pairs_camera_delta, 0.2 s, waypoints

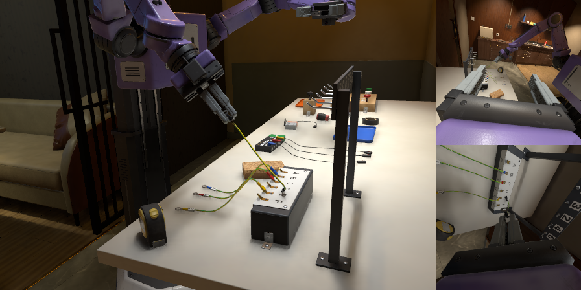R 19 -60 686, 61 79 -8, 79 -62 -5, 9. L 293 -402 1055, -65 31 -69, -75 -18 63, 94. Camera 354, -4 -96 -29

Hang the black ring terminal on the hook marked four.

R: position x=+26 y=-26 z=-28 rotation rx=+17.0 ry=+21.4 rz=-2.7 grip=-9 | L: position x=+0 y=+0 z=+0
